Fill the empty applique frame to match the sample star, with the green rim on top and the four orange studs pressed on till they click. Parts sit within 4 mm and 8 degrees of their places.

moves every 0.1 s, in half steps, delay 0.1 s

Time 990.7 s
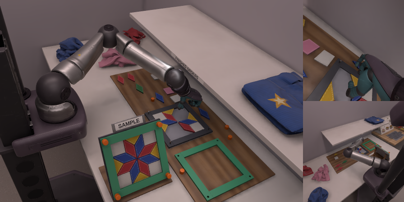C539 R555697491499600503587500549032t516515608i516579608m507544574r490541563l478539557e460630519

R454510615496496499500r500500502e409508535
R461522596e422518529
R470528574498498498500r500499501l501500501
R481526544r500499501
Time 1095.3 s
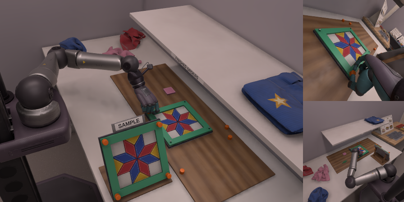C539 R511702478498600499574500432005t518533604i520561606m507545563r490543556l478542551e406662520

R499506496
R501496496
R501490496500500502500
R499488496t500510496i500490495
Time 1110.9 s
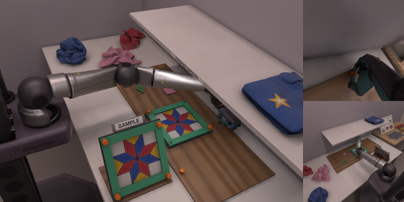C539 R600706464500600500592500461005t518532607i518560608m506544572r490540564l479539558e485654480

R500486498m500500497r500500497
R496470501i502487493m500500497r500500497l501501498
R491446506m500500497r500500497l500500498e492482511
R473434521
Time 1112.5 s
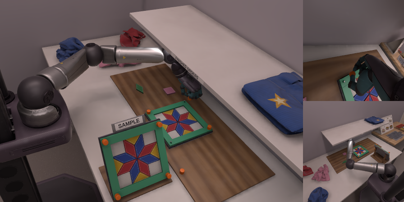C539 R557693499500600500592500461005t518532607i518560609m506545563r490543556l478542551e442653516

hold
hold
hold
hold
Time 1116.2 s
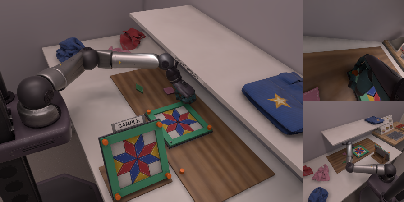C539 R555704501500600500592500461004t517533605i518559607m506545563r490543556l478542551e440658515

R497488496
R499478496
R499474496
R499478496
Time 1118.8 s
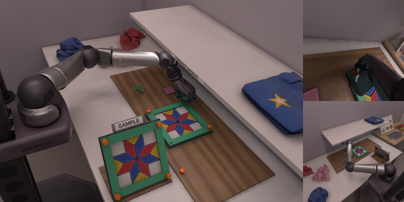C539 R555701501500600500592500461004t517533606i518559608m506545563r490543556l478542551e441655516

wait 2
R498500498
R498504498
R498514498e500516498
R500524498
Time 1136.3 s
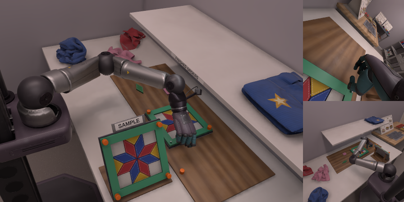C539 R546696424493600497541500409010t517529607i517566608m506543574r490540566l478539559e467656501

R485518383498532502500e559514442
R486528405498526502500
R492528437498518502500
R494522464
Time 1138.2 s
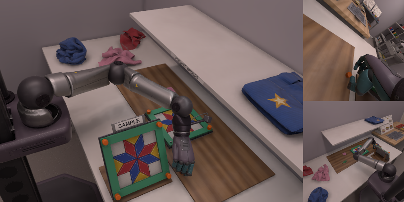C539 R543702402490600498521500402010t517529607i517566608m506543574r490540566l478539559e476659491

R500514502
R500524502
R500524500
R500518500
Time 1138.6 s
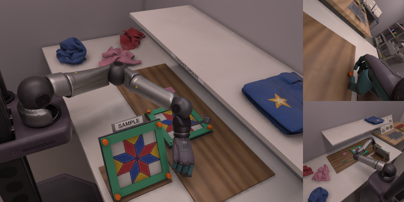C539 R543705403490600498521500402010t517529607i517566608m506543574r490540566l478539559e476661491

R500510498
hold
hold
Rt500504500i501495500
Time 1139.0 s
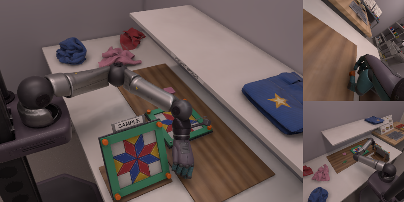C539 R543706403490600498521500402010t517529607i517566608m506543574r490540566l478539559e475661491

hold
Ri500495500
Rt500502499i500495500
Rt500499500i500499500
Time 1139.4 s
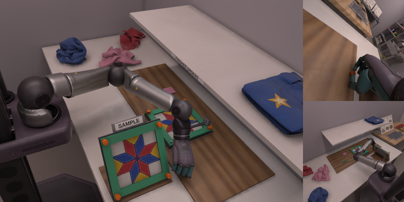C539 R543706403490600498521500402005t517532607i518561608m506543574r490540566l478539559e475661491

Rt501502497i501496497m500500499r500500499l501500499
Rt501508495i502492495m500500497r500500497l501500497
Rt501511494i502489494
Rm500500497r500500497
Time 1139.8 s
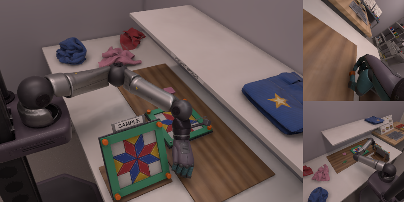C539 R543706403490600498521500402005t518532606i519560608m506544572r490540564l479539558e475661491

R498492498t501512494i502487494m500500497r500500497l500500498
R498484500m500500497l501500498e504496497
R498464502m500500497r500500497l501501498e504488499
R497448509500496500500t501513493m500500497r500500497l500501498e499480506
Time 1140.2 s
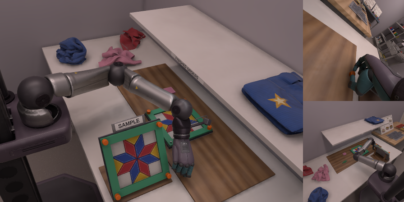C539 R543705403490600498521500402005t518532607i518560608m506544568r490540561l479540555e476661491

R492438526500490500500e487472520
R485442547500480500500m500500497r500501497l500500498e470472537
R479458572500470500500e448476555
R472476590500464500500i503487492m500501498l500501498e431486564
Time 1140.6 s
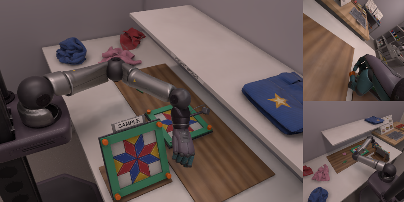C539 R542695408491600497528500404005t518532607i518560608m506544565r490541558l479540553e474657494

R470490602500460500500e418492568
R468496604500458500500m500501499r499501499e415496563
R473500596500460500500e420496554
R476500579500466502500e432498542
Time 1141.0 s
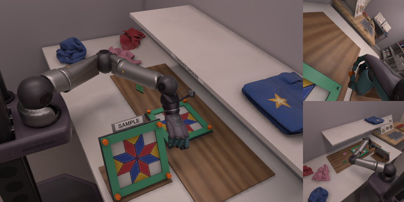C539 R537693427492600495552500415005t517532607i521560609m506545563r490542556l478541551e457655508

R482500554500478502500r500502499
R489500532502486500500
R496500513502494500500
hold
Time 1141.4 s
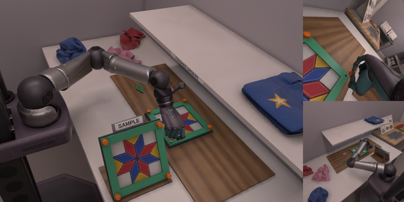C539 R534693435492600494561500421005t517532607i521560609m506545563r490543556l478541551e450654512

hold
hold
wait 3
R499498496t503512494
hold
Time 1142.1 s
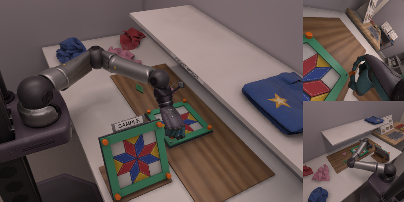C539 R535693435492600494561500421005t518532607i521560609m506545563r490543556l478541551e450654512

hold
R499502496
R499504496
R497512496500500498500
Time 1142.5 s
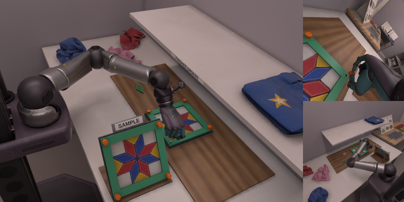C539 R535694435492600494561500421005t519532607i521559608m506545563r490543556l478541551e451654512

R497516494502500498500
R495520497
R497520494
R497518496
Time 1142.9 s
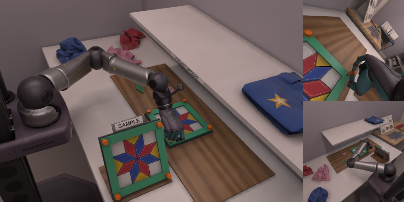C539 R534697434493600495561500421005t519532607i521559608m506545563r490543556l478541551e450655512

R499516496
R498512498
R500508498
hold
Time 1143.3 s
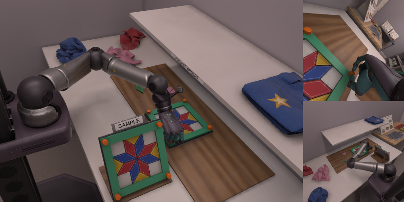C539 R534699434493600495561500421005t519532607i521559608m506545563r490543556l478541551e450656512

R500502498
hold
hold
R500502498
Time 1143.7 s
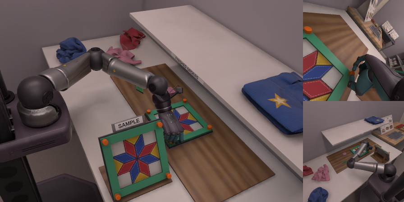C539 R534699434493600495561500421005t519532607i521559608m506545563r490543556l478541551e450656512

R500504498e498510500
R500512498e496516501
R500520498
R500526498
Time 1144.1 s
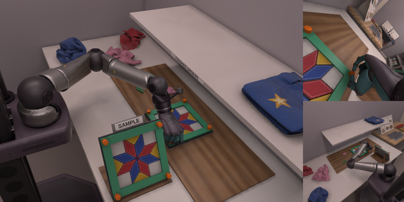C539 R534701434493600495561500421005t519532607i521559608m506545563r490543556l478541551e450658512

R500532498
R500534498
R500534498t500512494i500487494
hold
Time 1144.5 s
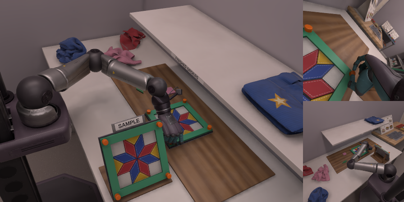C539 R534702434494600495561499421005t519532605i521560606m506545563r490543556l478541551e449658512

R500528498500500502500t500509498i499490497
R499520496t500506499i498492497m500500501r500499501l500500501
R499512494
R497506494m500499502r500499502l501499502
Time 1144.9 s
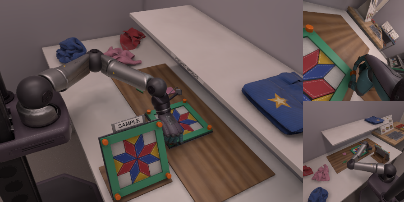C539 R534702435494600495561499421005t517533604i519561608m506545564r490543556l478541552e449658512

R497500492
R497498492t500502501i500494498m500499502r500499502e502506498
Rm500500503r500499503l500500502e502506498
hold
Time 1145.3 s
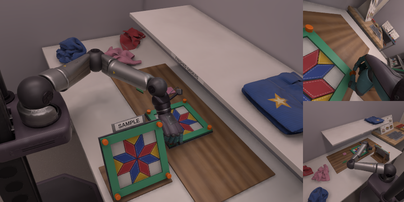C539 R534702435494600495561500421004t518533605i518560608m506544566r490542558l479540553e449658512

Rm500500503r500500502l500500502
hold
Rr500500501l501499501
R497502494
R497498494
R497496494
R497494494
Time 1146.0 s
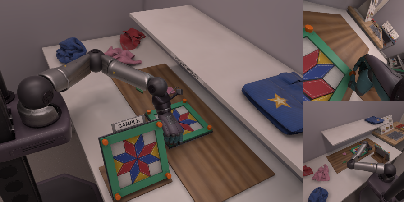C539 R534702435493600495561500421004t518533606i518560608m506544569r490541561l479540556e449658512

R497492494
hold
Rt499504498
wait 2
Rt500502499i501498499
Rt501500500i500500499
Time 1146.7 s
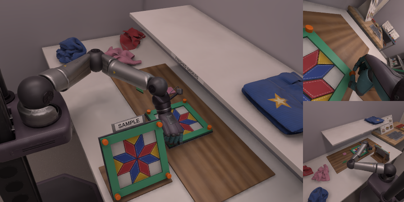C539 R534701435493600495561500421004t518533606i518560609m506544569r490541561l479540556e449658512

Rt500497501i500502500
Rt500495500i499505499
Rt499495501i499506500
Rt499498500m500500502r500500502l500500502
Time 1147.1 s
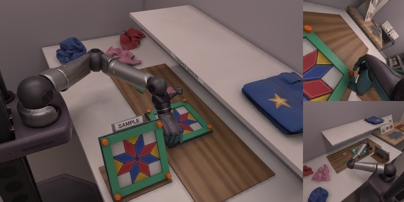C539 R534700434493600495561500421009t518529607i518563608m506544569r490541561l479540556e449657512

Rm500500504r500499503
R500500498t500501499i500500499m500500504r500499503
R500498498m500500503r500500502l500500502
R500494498r500500502
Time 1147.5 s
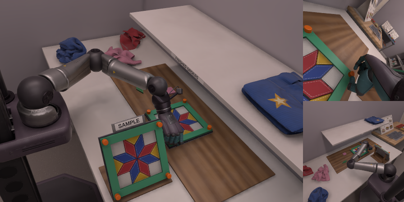C539 R534701434493600495561500421012t517528606i517566608m506543573r490540565l479539558e450657512

R498486498
R498474498
R489466506502500500500
R474462516502500498500e474484514
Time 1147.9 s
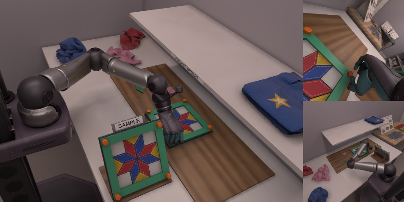C539 R534698434493600495561500421011t517528606i517566608m506543574r490540566l479539559e450656512

R453460532504500497500t499489501i499512500e449488525
R431460548503500495500t497484509i498518511e422496531
R415460561503500495500t496481513i498515511e400494535
R406458568503500495500t497487510e386492533
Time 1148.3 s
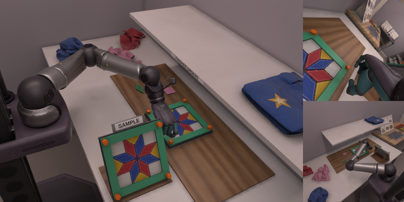C539 R524690442496600496561500421034t515514615i515582617m506544574r490540566l479539559e438654517

R400460569503500495500t500493504i500504503e379494526
R400458569503500495500t499498501e373498519
R405462566504500497500t500499500e376502512
R416466558504500497500t501500501e391500504
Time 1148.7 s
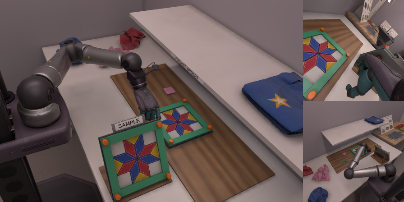C539 R507683454499600498561499421043t514507619i515586620m506544574r490540566l479539559e416653521

R436474545504500497500e420502497
R460482527t501500500
R480490513
R490496504
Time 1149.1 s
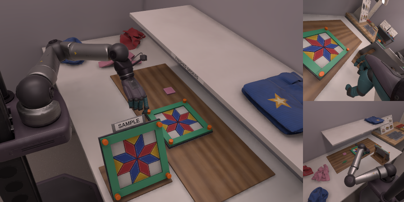C539 R499680461500600500561499421043t515507619i515586620m506544574r490540566l479539559e405654521

hold
hold
hold
hold
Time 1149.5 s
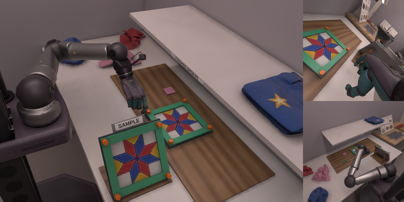C539 R498680461500600500561500421043t515507619i515586620m506544574r490540566l479539559e404654521

hold
hold
hold
hold
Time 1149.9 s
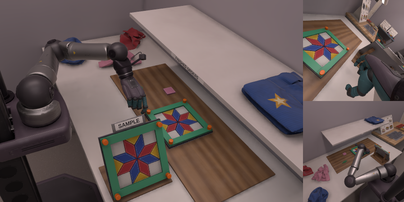C539 R498680461500600500561500421043t515507619i515586620m506544574r490540566l479539559e404654521

hold
hold
hold
hold
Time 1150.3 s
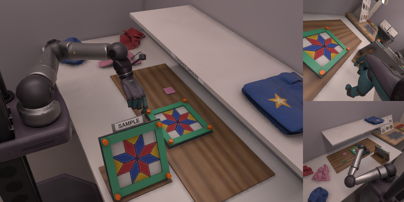C539 R498680461500600500561500421043t515507619i515586620m506544574r490540566l479539559e404654521

done
